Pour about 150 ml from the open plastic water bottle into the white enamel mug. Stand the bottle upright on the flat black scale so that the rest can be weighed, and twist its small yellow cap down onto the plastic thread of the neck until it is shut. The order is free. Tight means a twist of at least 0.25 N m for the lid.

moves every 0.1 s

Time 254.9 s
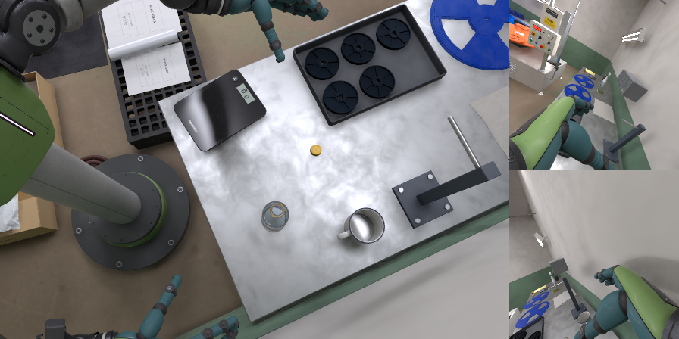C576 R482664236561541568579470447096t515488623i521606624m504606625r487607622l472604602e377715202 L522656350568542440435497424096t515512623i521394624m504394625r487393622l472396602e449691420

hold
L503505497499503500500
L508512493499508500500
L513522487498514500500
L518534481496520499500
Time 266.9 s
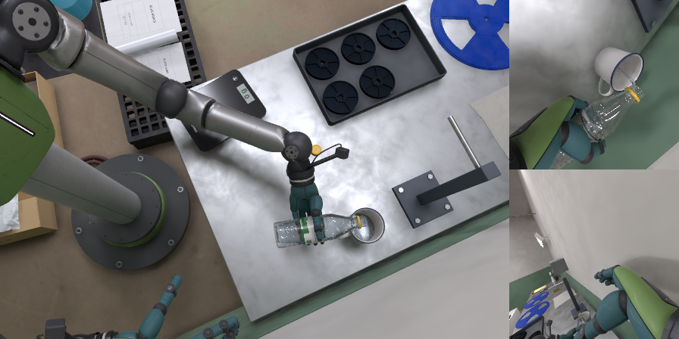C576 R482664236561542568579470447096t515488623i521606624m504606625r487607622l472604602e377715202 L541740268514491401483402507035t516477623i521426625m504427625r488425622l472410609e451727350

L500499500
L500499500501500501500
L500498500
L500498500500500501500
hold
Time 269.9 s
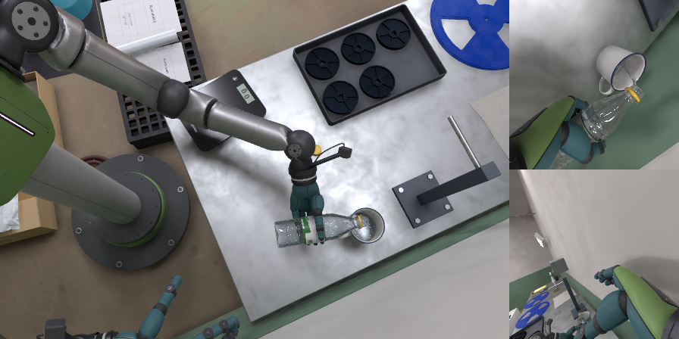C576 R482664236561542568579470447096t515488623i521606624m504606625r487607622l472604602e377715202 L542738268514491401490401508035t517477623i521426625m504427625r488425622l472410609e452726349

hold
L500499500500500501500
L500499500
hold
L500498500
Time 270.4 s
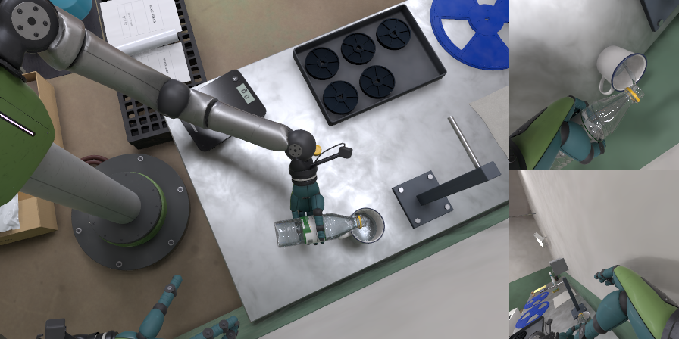C576 R482664236561542568579470447096t515488623i521606624m504606625r487607622l472604602e377715202 L542738268514491401491401507035t517477623i521426625m504427625r488425622l472410609e453726349

L500499500500500501500
hold
hold
L500499500
hold
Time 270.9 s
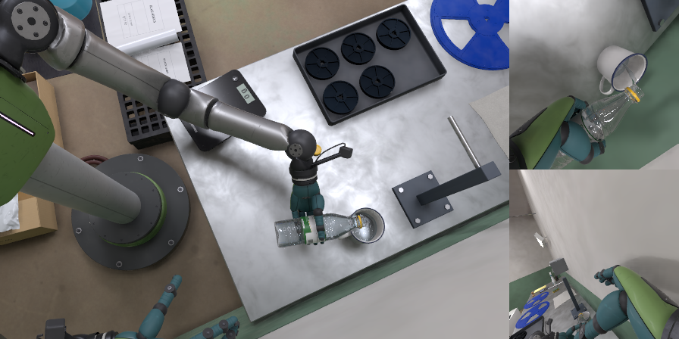C576 R482664236561542568579470447096t515488623i521606624m504606625r487607622l472604602e377715202 L542738269514491401491401507035t517477623i521426625m504427625r488425622l472410609e453726349

hold
L500499500
L500498500500500501500
hold
L500499500500500501500
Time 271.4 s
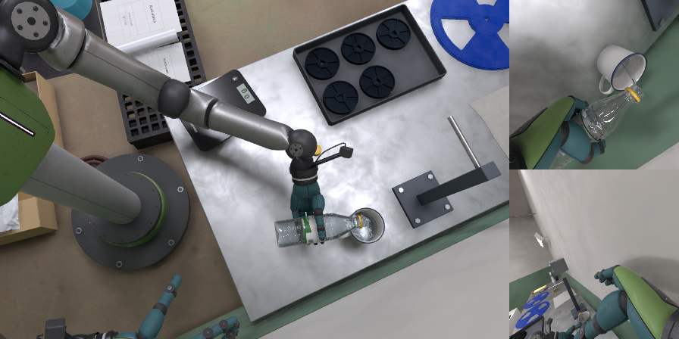C576 R482664236561542568579470447096t515488623i521606624m504606625r487607622l472604602e377715202 L542737269515491401492401508035t517477623i521426625m504427625r488425622l472410609e453725349

hold
L500499500
L500499500500500501500
L500500500500500500500
L499504500501500495500
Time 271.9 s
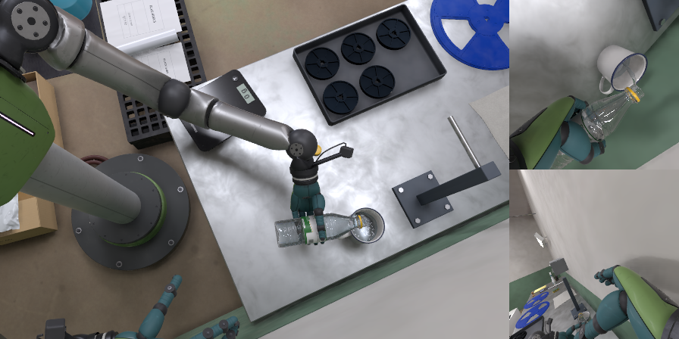C576 R482664236561542568579470447096t515488623i521606624m504606625r487607622l472604602e377715202 L542737269515491401492401508035t517477623i521426625m504427625r488425622l472410609e453725349

L498508500502500489500
L499507500503500485500
L499504500503500483500
L499498500502500483500
L499496500502500485500
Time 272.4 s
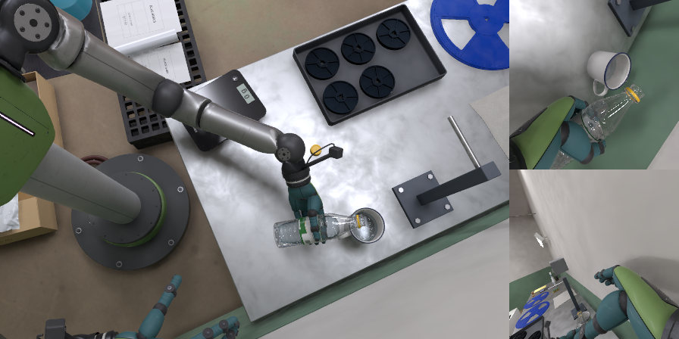C576 R482664236561541568579470447096t515488623i521606624m504606625r487607622l472604602e377715202 L541739269512492401464407503035t517477623i521426625m504427625r488425622l472410609e448729351

L500496500501500491500
hold
hold
hold
hold
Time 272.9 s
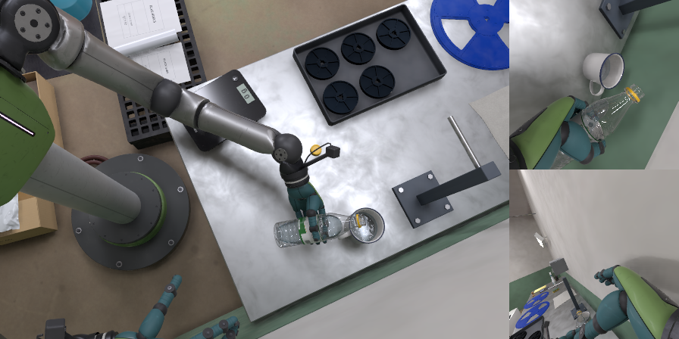C576 R482664236561542568579470447096t515488623i521606624m504606625r487607622l472604602e377715202 L541739269511492401458409503035t517477623i521426625m504427625r488425622l472410609e447730351

hold
hold
hold
hold
hold
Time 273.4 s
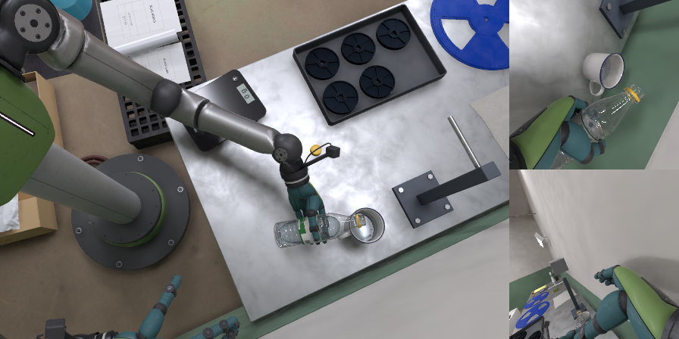C576 R482664236561542568579470447096t515488623i521606624m504606625r487607622l472604602e377715202 L541739269511492401459409503035t517477623i521426625m504427625r488425622l472410609e447730351

hold
hold
hold
hold
L504500500501500496500
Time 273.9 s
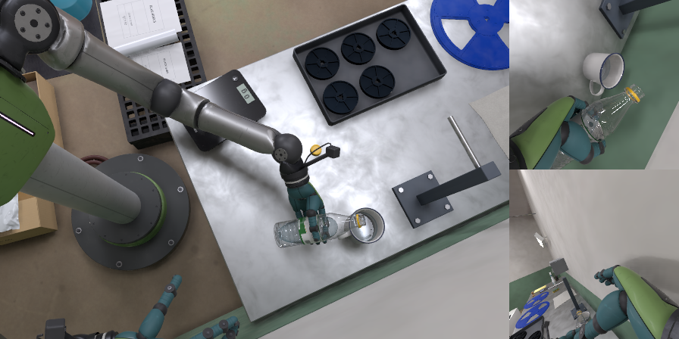C576 R482664236561542568579470447096t515488623i521606624m504606625r487607622l472604602e377715202 L541739269511492401458409503035t517477623i521426625m504427625r488425622l472410609e447730351

L507500501502500492500
L506496501502500488500
L503492501502500484500
L501491500503500482500
L500490501503499482500
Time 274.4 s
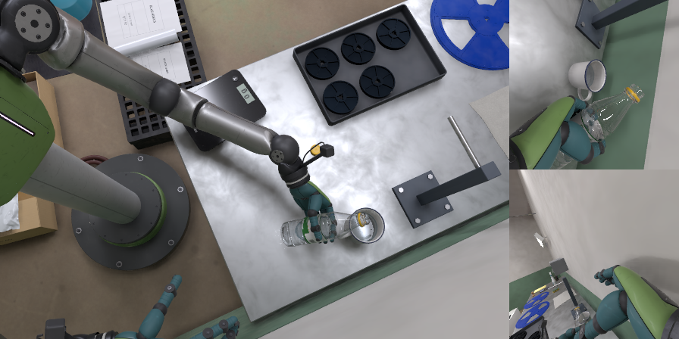C576 R482664236561542568579470447096t515488623i521606624m504606625r487607622l472604602e377715202 L543736269509494401434425499035t517477623i521426625m504427625r488425622l472410609e446731352

L494491507503498483500
L486493516504497484500
L476495528504494487500
L469496537504492489500
L465496541504491490500
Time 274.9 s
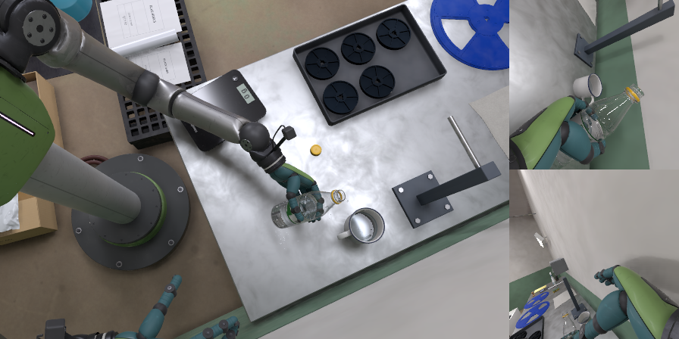C576 R482664236561541568580470447096t515488623i521606624m504606625r487607622l472604602e377715202 L532733282518499402418445486035t517477623i521426625m504427625r488425622l472410609e431739362

L464496541504491491500
L464496541504491491500
L464496542505491491500e450505527
L464497542505491491500e450500531
L464497542504491491500e450495531
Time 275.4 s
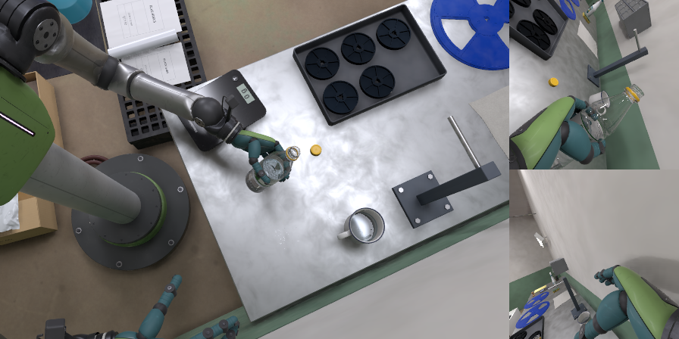C576 R482664237561541568580470447096t515488623i521606624m504606625r487607622l472604602e377715202 L513731305535503406414463466035t517477623i521426625m504427625r488425622l472411609e403743376

L464497541504491491500e448492526
L464498540504491490500e445490518
L464498541504491490500
L465498541505491491500
L465498540505491491500
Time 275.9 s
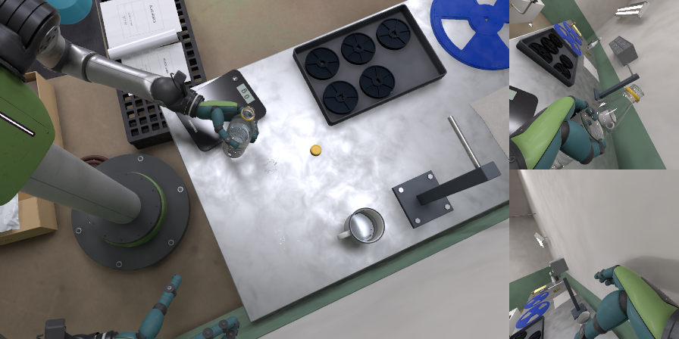C576 R482664236561541568580470447096t515488623i521606624m504606625r487607622l472604602e377715202 L496730325549504413415480451035t517477623i521426625m504427625r488425622l472411609e373737385

L464498541504491490500
L465498541504491491500
L466499539504491491500
L472506531504492492500
L479514524503494494500
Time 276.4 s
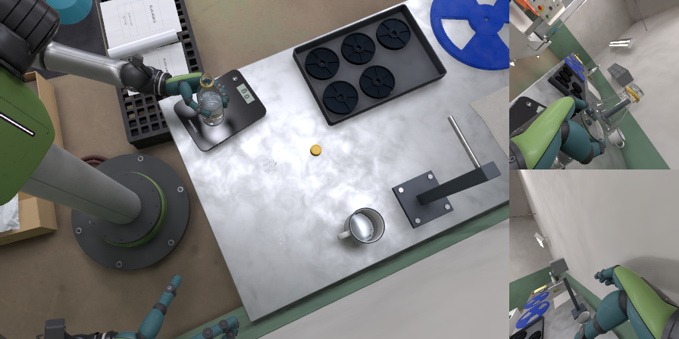C576 R482664236561541568579470447096t515488623i521606624m504606625r487607622l472604602e377715202 L477731348564501423423500436035t517477623i521426625m504427625r488425622l472411609e347723386

L488519513
L496519504e501499504
L500513499e504502503
L501507499e503502501
L500503500
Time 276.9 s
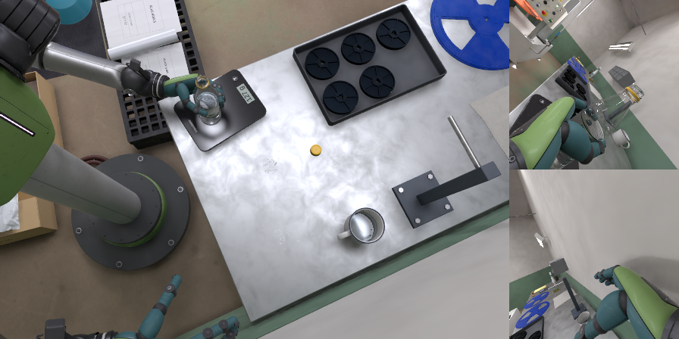C576 R482664236561542568579470447096t515488623i521606624m504606625r487607622l472604602e377715202 L475737350565500424424502435035t517477623i521426625m504428625r488425622l472411609e345721386

hold
hold
hold
L500502500500500500500t500480495i500512498m500507498r500503499
Lt499500500i500501500m500501500r500501500l500499500
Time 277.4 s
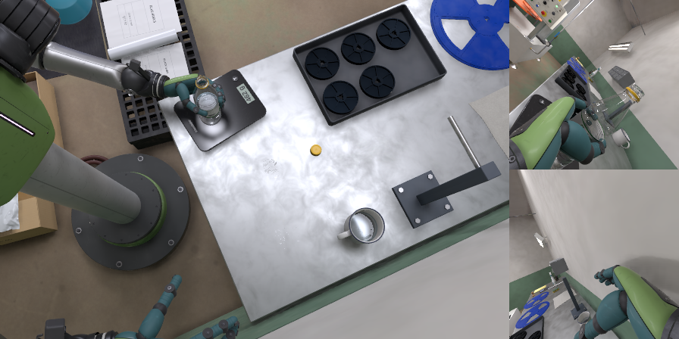C576 R482664236561541568579470447096t515488623i521606624m504606625r487607622l472604602e377715202 L475738350565500424424503435037t517478623i521426625m504427625r488425622l473411609e345721386

Lt500501500i500499500m500499500r500499500
Li500498500m500498500r500498500l500498499
Lt500499500i500498500m500498500r500497500l500498499
Lt500500499i500498500m500497500r500497500l499497499
Lt499507500i500491500m500492500r500492500l499495498
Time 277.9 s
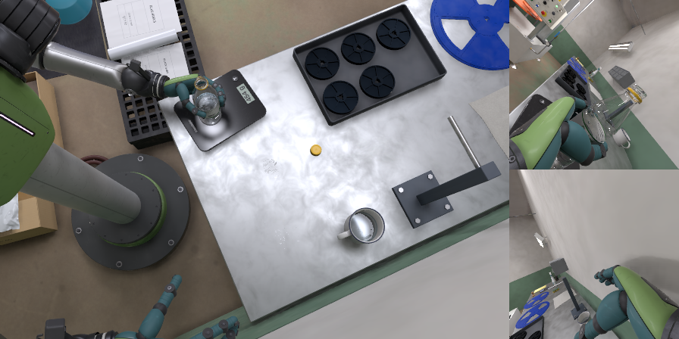C576 R482664236561541568579470447096t515488623i521606624m504606625r487607622l472604602e377715202 L475738350565500424424502435044t518482624i521423625m504424625r488422622l473409609e345721386

Lt498515501i500486501m500487500r500488500l499489495
Lt497520501i500483501m500483500r500484500l499487494
Lt498518500i500483500m500483500r500485500l499490495
Li500490500m500488500r500489500
Li500498500
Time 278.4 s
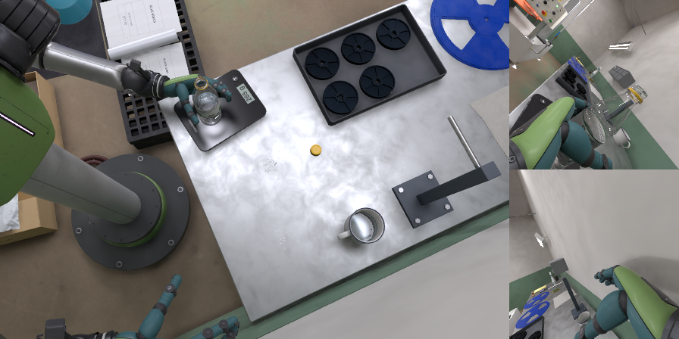C576 R482664236561542568579470447096t515488623i521606624m504606625r487607622l472604602e377715202 L475738350565500424424502435091t515506624i521398625m504402626r488401622l472397603e345721386

hold
hold
hold
hold
hold
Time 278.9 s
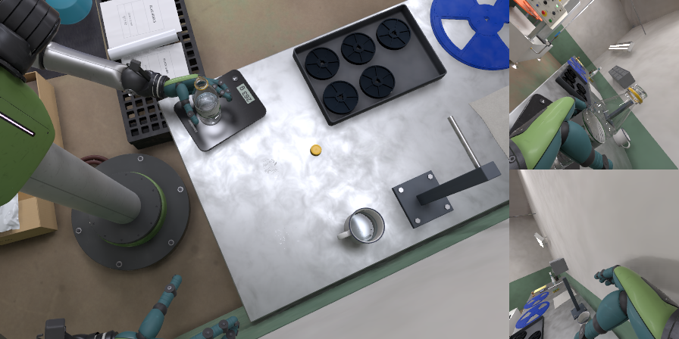C576 R482664236561542568579470447096t515488623i521606624m504606625r487607622l472604602e377715202 L475738350565500424424502435091t515507624i521404627m504400626r488399622l472396603e345721386

Ll500501501
Ll500502501
Ll500503502
hold
hold
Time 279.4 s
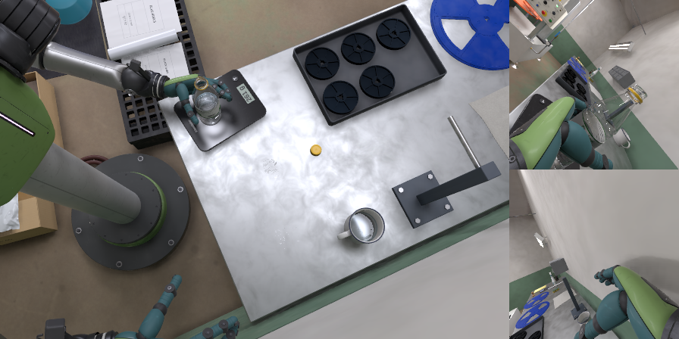C576 R482664236561542568579470447096t515488623i521606624m504606625r487607622l472604602e377715202 L475738350565500424424502435091t515507624i521404627m504400626r488399622l472399604e345721386

hold
hold
L495499506
L489498513
L483497520
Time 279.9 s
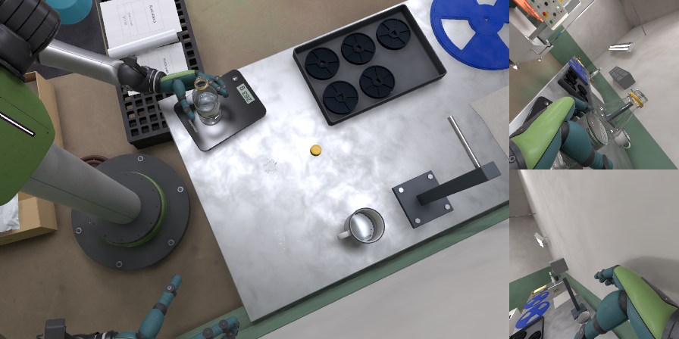C576 R482664236561541568579470447096t515488623i521606624m504606625r487607622l472604602e377715202 L473737352565500424424502435091t515507624i521404627m504400626r488399622l472400604e344719389

L479495526
L478491527500500499500
L481485524500501497500
L492470514501503494500
L504456503503505491500
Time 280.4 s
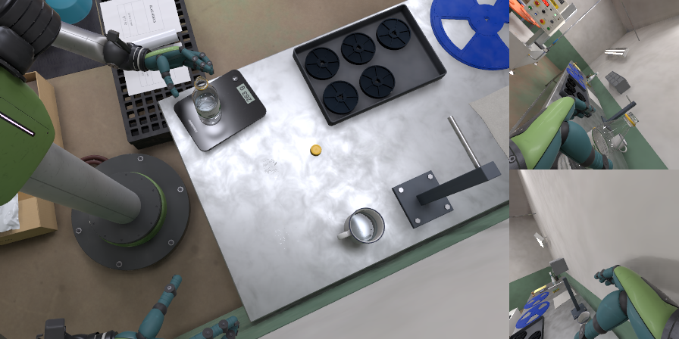C576 R482664236561541568579470447096t515488623i521606624m504606625r487607622l472604602e377715202 L464729364563498422423506437091t515507624i521404627m504400626r488399622l472400604e337704400

L512450496503506490500
L515449493503507490500
L519451489504507490500
L523454485505507490500
L529460481506507490500
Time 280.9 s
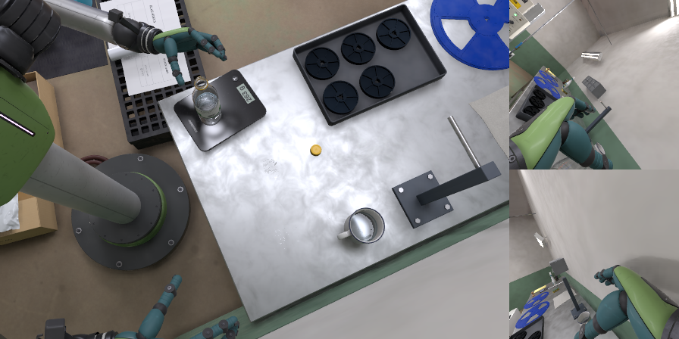C576 R482664236561542568579470447096t515488623i521606624m504606625r487607622l472604602e377715202 L474700358550494414418528450091t515507624i521404627m504400626r488399622l472400604e348705411

R500501501 L535466479508507491500
R500506508501498501500 L539473478510506492500
R498512518502497501500 L542479475511506493500
R498520529503495502500 L543485472513505495500
R497526537504493503500 L543490470516504497500
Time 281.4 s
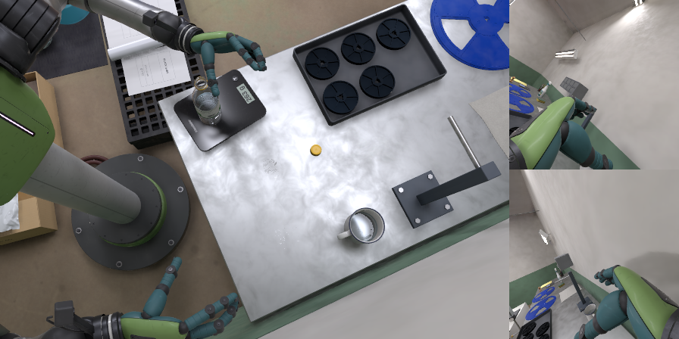C576 R482669244557541571582473450096t515488623i521606624m504606625r487607622l472604602e376718205 L493688345540505408418546467091t515507624i521404627m504400626r488399622l472400604e382715421

R497529540504492503500 L542496467518503498500
R496529542504492503500 L540503464520502499500
R496529542505492503500 L538510462523502501500e571482506
R497529541505492503500 L535515463524502502500e571470506
R497529540504492503500 L533521467525503502500e567461504
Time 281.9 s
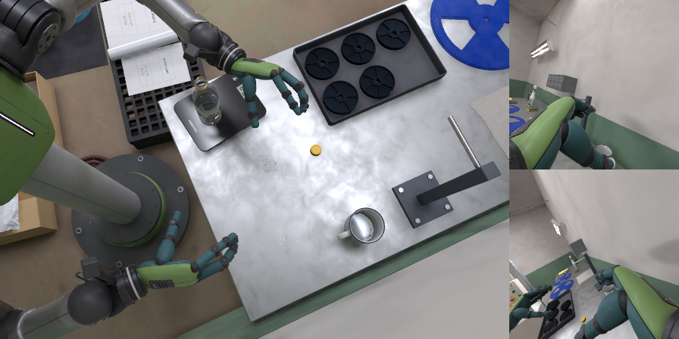C576 R479685267543537582590482461096t515488623i521606624m504606625r487607622l472604602e374727216 L514692326535539415417555491091t515507624i521404627m504400626r488399622l472400604e421707425

R497527538503493502500 L529525471526504502500
R497526538504493502500 L526530478526505502500
R497526538504493503500 L524534485526506503500e544465491
R497528539504493503500e498504508 L523539491527507503500e535479486
R497528540504492503500e500501502 L520543495526510503500e530487483
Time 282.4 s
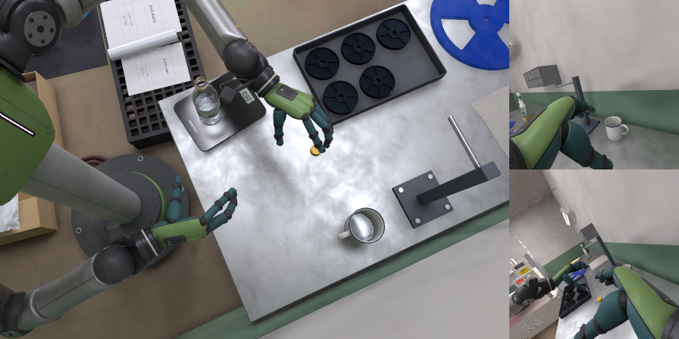C576 R477699289530532590596488473096t515488623i521606624m504606625r487607622l472604602e372733224 L529709317526576440416548525091t515507624i521404627m504400626r488399622l472400604e448688422

R497529540504492503500e503499499 L519547500526512503500
R497529542504492503500e505499502 L519548505525513503500
R497529541504493503500e505502509 L518548509523514503500
R497529542505493503500 L518548512522516503500
R496529542505492503500 L517547514521517504500
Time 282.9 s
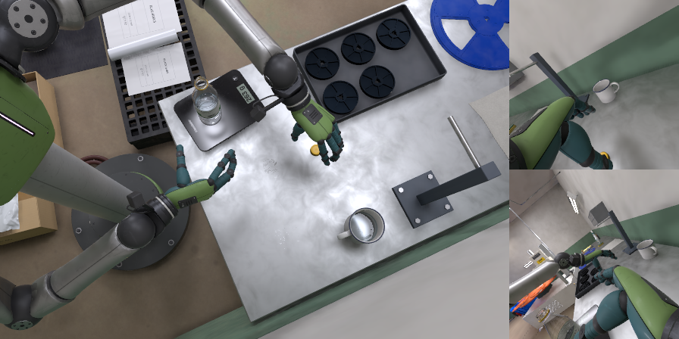C576 R474717315512525596599496488096t515488623i521606624m504606625r487607622l472604602e374733228 L539739323508598479427520565091t515507624i521404627m504400626r488399622l472400604e460686411

R497529541504492503500 L517545515519518504500
R498525534503494503500 L514537514515515503500
R498519526502495502500 L510527511511511502500
R498511516501497501500 L505515507507507501500
L502506503
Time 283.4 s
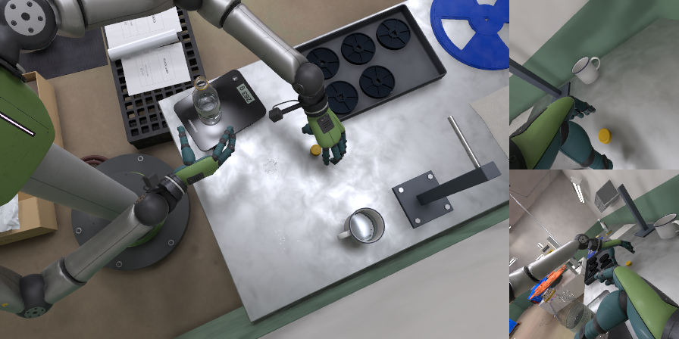C576 R472727329502521598600500498096t515488623i521606624m504606625r487607622l472604602e379734234 L545754329500600499442500581091t515507624i521404627m504400626r488399622l472400604e466691400

hold
hold
R500501501 L500501500t500498500i500495498r500499500
R500502506t500505501i500495501m500495500r500495500l500497502 L501505500t500492500i500498498m500505499r500505500l500504502
R500504512 L503510500t500487500i500504498m500511499r500511500l500508504
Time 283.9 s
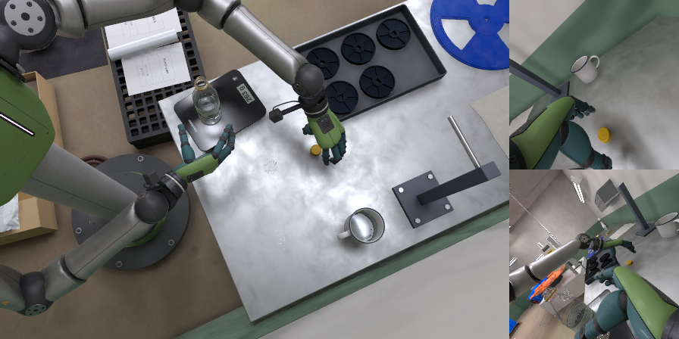C576 R472727330502521598600500498096t515489623i521604625m504605625r488605622l472604603e379734235 L545755329500600500442500581087t515504624i521404627m504401625r488400622l472400605e467692399

R499508520t500504501i500495501m500495500r500495500l500497502 L504516500t500487500m500512500l500509504
R498510527t500506500i500495500m500495500r500495500l500496502 L503518500t500494500i500504498m500511500r500510499l500510503
R498510530t500506500i500495500m500495500r500495500 L501516499t500495500i500507499m500505500r500504500l500504501
R499509528t500505500i500496500m500495500r500495500l500497501e505501519 L501512499i500505500m500504500r500505500l500504500
R500509527t500505500i500496500m500495500r500495500e509498514 L500508500i500506500
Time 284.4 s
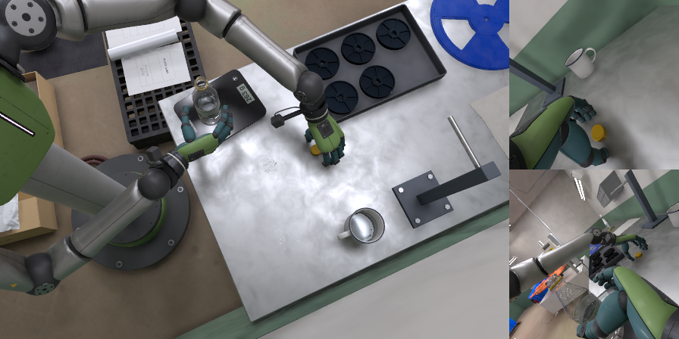C576 R472732346502521598600500498081t515499624i521595626m504596625r488596622l472597606e380736246 L546763329500600499442501581062t515491624i521413625m504416625r488414622l472413609e467696396

R501507525t500505500i500495500m500495500r500495500l501500500e510497512 L500505500t500497500i500502500
R500507525t500505500i500496500m500495500r500495500l500496502e509497513 Lt501489500i500505500m500503500
R501507523t500505500i500496500m500495500r500495500l500491504e508497513 L499505501t501481499i500508500m500505500
R501506518t500505500i500495500m500495500r500495500l500487503e506498511
R501503512t500505500m500495500r500495500l501491501e504498507 Lt500490499m500502500
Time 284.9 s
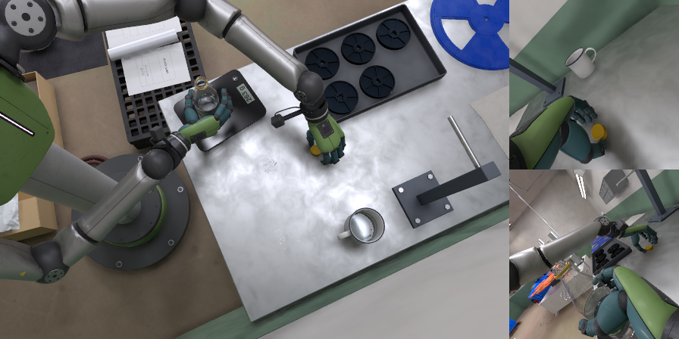C576 R472736357502521598600500497065t515507624i521587625m504588625r488588622l472585610e385734252 L546763329500600500442501581041t516477624i521421625m504421625r488416622l472414609e467696396

R500502506t500505500i500496500m500495500r500495500 Lt500501500i500501500m500499500
Rt500504500i500495500m500495500r500495500l500496500 Lt500506500i500499500m500498500
Rt500504500i500495500m500495500r500495500l500494500 Lt500508501i500498500m500498500
Rt500499500i500495500m500495500r500495500 Lt500508501i500497500m500498500
Rt500499500i500495500m500495500r500495500l500499500 Lt500508501
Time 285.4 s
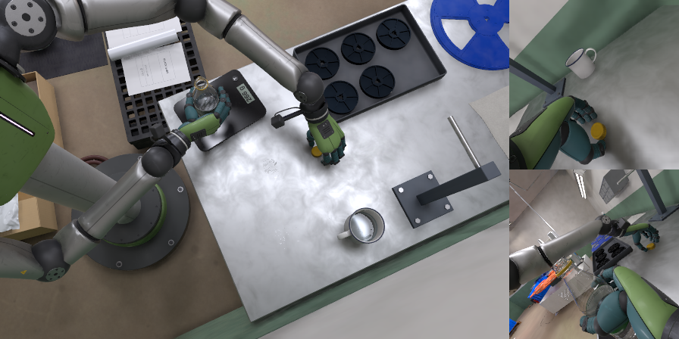C576 R472736358503521598600500497055t515511624i521581625m504581625r488580622l473580609e385734253 L546763329501600499442501581044t516479623i521421625m504419625r488416622l472414609e467696396

Ri500495500m500495500r500495500l500501500 Lt500501500i500502500m500506500r500508500l500506501
Ri500495500m500495500r500495500 L499502500t500496500i500505500m500507500r500512500l500512500
Ri500495500m500495500r500498500 L499499497t500493500i500507500m500507500
Ri500495500m500495500r500501500 L499498496
Ri500495500m500495500r500501500 L500498498t500494499i500505500m500503500r500503500l500503500
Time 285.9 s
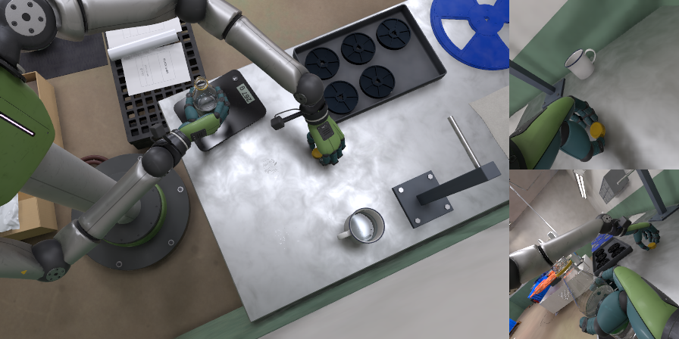C576 R472736358503521598600500497048t515509624i521572626m504572625r488577622l473580609e385734253 L546763328500600500442500581032t516474623i520426625m504426625r488427622l472426609e467696395

Ri500495500m500495500 Lt500495499i500504500m500504500r500504500l500503500
Rt500504500i500499500m500499500l500499500 Lt499502501i501502500m500502500l500504500
Rt501522498i500492498m500496499r500498499l500498500 Lt499506501i501499500m500504500r500506500l500505500
Rt502537492i500484495m500493497r500496499 Li500499500m500504500r500506500l500505500
Rt503541488i499479493m500489495r500494499l500497500 Lm500504500r500506500l500505500
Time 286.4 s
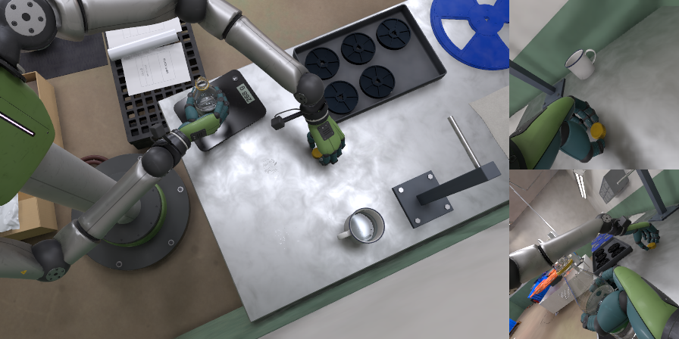C576 R472736358503521598600500497038t516517623i521569625m504570625r488576621l473579609e385734253 L546763328500600500442500581032t515477624i521427625m504432625r488436622l472433609e467696395

Rt502537489m500488495r500494499l500496500 Lm500504500r500506500l500505500
Rt502536489i499477493m500485495r500494499l500495500 Lm500504500r500506500l500505500
Rr500494499 Lm500504500r500506500l500505500
Rl501495500 Lm500504500r500506500l500505500
Lt501498500m500499500r500495500l500496500
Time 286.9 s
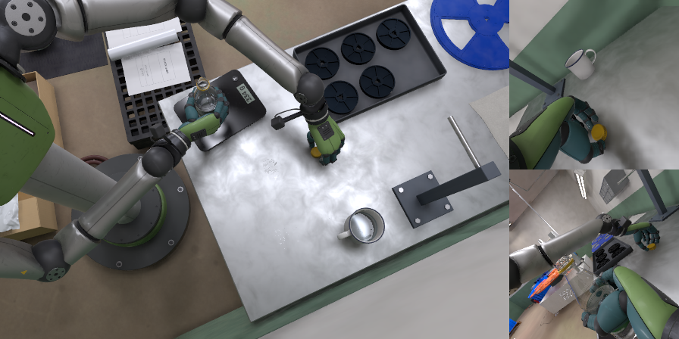C576 R472736358503521598600499497035t516518623i520568624m503569625r487575621l472578609e385734253 L546763328500600500442500581031t515478624i521427625m504437625r488444622l472441609e467696395

Lt501493500i500502500m500499500r500492500
Lt501494500
Lt500496500i500503500m500503500r500499500l500499500
Lt499497499i500503500m500505499r500502500l500502500
L500499500m500506499
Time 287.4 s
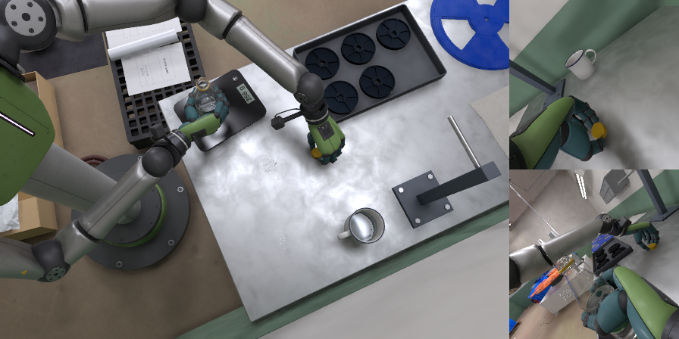C576 R472736358503521598600499498035t516518623i520568624m503569625r487575621l472577609e385734253 L546763328500600500442500581027t515475624i521431625m504436626r488438622l472436609e467696395

Rt501536489r501494499 Lt499496499r500502500l500502500
L500498500i500502500
L500497500t500494499
L500495500
L500491500t500492499i500502499m500505498
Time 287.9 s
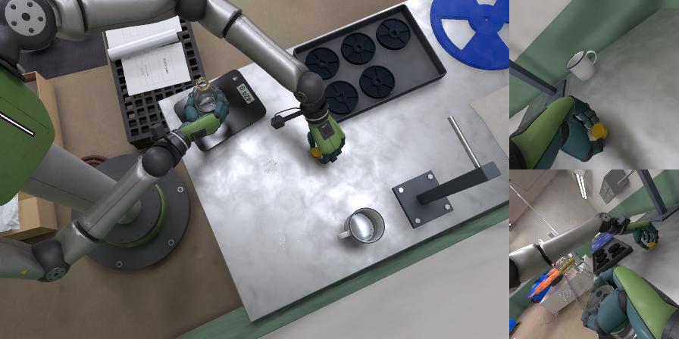C576 R472736358503521598600499498035t516518623i520568624m503569625r488574621l472577609e385734253 L546761328500600500442500581026t515475624i521432625m504436626r488440622l473437609e467695396

L500488500
L500491500m500506498l500501500
Rt500536490i500479494 Lt499492498i500503500
hold
hold
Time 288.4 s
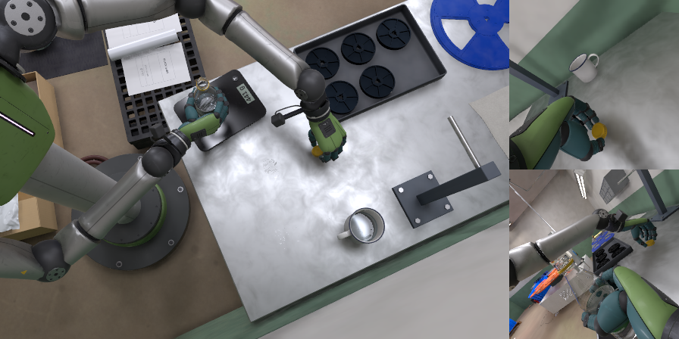C576 R472736358503521598600499498035t516518623i520568625m503569625r488574621l472577609e385734253 L546758328500600500442500581025t515474624i521432625m503437626r488440622l473438609e467694397

L500494500i500503499
R501501500 L499486501t500491498
Re503498496 L495471502
L490458504
L488449505
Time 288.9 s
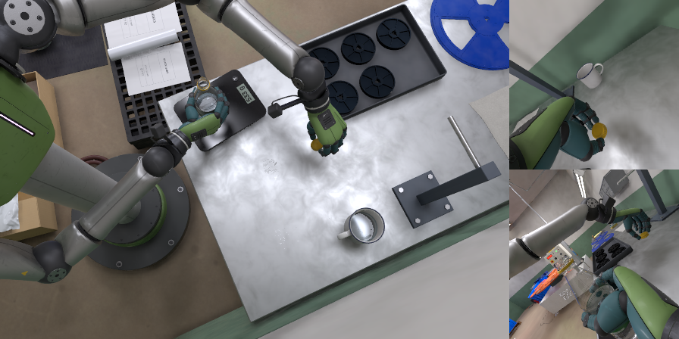C576 R472736358503521598600500497035t516518623i520568625m503569625r488574621l472577609e386733253 L543743329501600500442501581025t515474624i521432625m504437626r488440622l473438609e467689402

L486448506500501501500t500490498i500504499m501506497
L483448506
Rt499536490 L480450507
L476454509500501501500
L472455511
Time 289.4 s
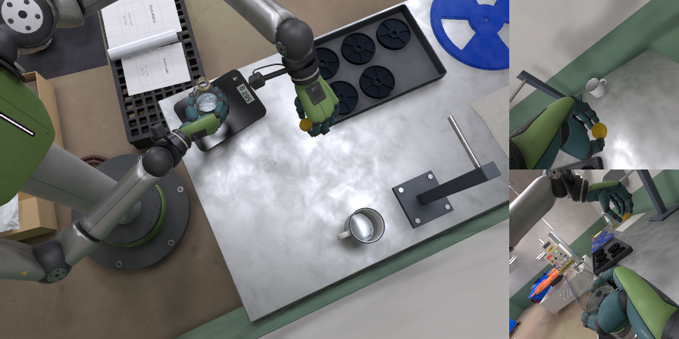C576 R472736358503521598600500497035t516517623i520568625m503569625r488574621l472577609e386733252 L533718332500600500443500582024t515474624i521432625m504437625r488440622l473438609e463677413

L466459512500501501500
L462463513
L459468515500502501500
L456474517
L452481518
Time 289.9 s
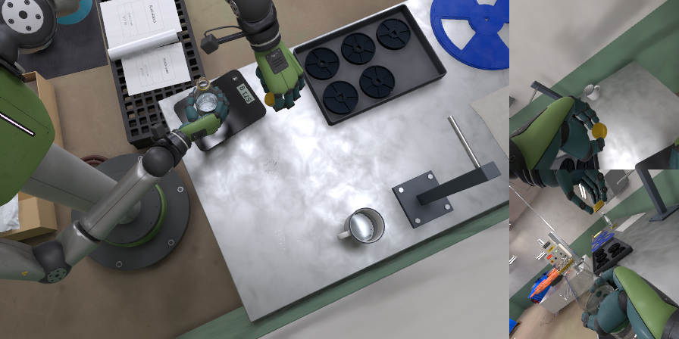C576 R472736358503521598600500497035t516517623i520568625m503569625r488574621l472577609e386733252 L512699340500600500445500583024t515474624i521432625m504437625r488440622l473438609e450662427

L450488518499502501500
L450495518e454460523
L449499518e450463519
Rt498536490m501486495l501496500 L452501517500501500500
L456505516500502500500
